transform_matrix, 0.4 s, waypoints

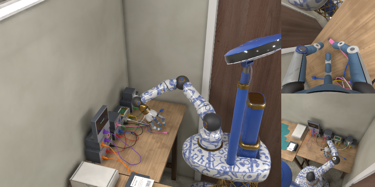R 391 -110 908, -63 -6 -78, 77 8 -63, 28, tips 0 -22 147, 19 11 147, -19 11 147. Base. Camera 140 1453 2189, 20 -82 -54, -98 -21 -4
matrix: -0.102 0.773 -0.626 0.391 0.995 0.079 -0.065 -0.110 0.000 -0.630 -0.777 0.908; gripper: 0.028; thumb: 0.000 -0.022 0.147; index: 0.019 0.011 0.147; middle: -0.019 0.011 0.147
base: 0.000 0.000 0.000

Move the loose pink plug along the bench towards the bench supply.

matrix: -0.094 0.751 -0.654 0.364 0.996 0.074 -0.058 -0.113 0.005 -0.656 -0.755 0.859; gripper: 0.027; middle: -0.018 0.010 0.147
